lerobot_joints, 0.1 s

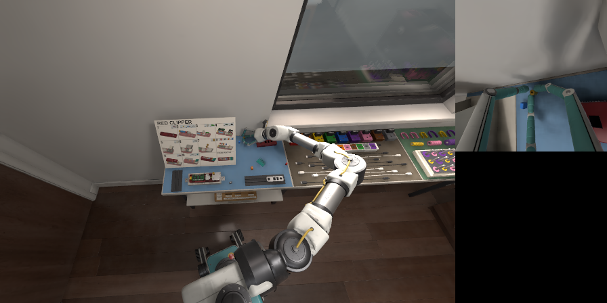R joints 92 72 -115 83 -59 26 -40, 680 -387 20, 59 32 -74, -65 -35 -67, 13, tips 0 -12 199, 11 6 200, -12 6 200. Torso joints 305. Base. Head -22 60. Camera 100 -37 1010, 46 -19 -87, -38 -92 0
{"j1.pos": 92.0, "j2.pos": 72.4, "j3.pos": -114.8, "j4.pos": 83.2, "j5.pos": -58.8, "j6.pos": 25.5, "j7.pos": -40.0, "grip.pos": 7, "thumb_x.pos": 0.0, "thumb_y.pos": -12.3, "thumb_z.pos": 199.0, "index_x.pos": 11.4, "index_y.pos": 6.3, "index_z.pos": 200.1, "middle_x.pos": -11.8, "middle_y.pos": 6.2, "middle_z.pos": 200.2, "t1.pos": 305.1, "forward.pos": 0.0, "left.pos": 0.0, "turn_left.pos": 0.0, "pan.pos": -22.5, "tilt.pos": 60.1}

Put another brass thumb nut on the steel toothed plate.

{"j1.pos": 93.1, "j2.pos": 73.6, "j3.pos": -114.8, "j4.pos": 84.4, "j5.pos": -60.0, "j6.pos": 26.5, "j7.pos": -39.1, "grip.pos": 6, "thumb_x.pos": 0.0, "thumb_y.pos": -12.6, "thumb_z.pos": 200.0, "index_x.pos": 9.4, "index_y.pos": 6.3, "index_z.pos": 199.1, "middle_x.pos": -10.5, "middle_y.pos": 5.8, "middle_z.pos": 200.0, "t1.pos": 305.1, "forward.pos": -0.2, "left.pos": 0.0, "turn_left.pos": 0.0, "pan.pos": -22.4, "tilt.pos": 60.1}
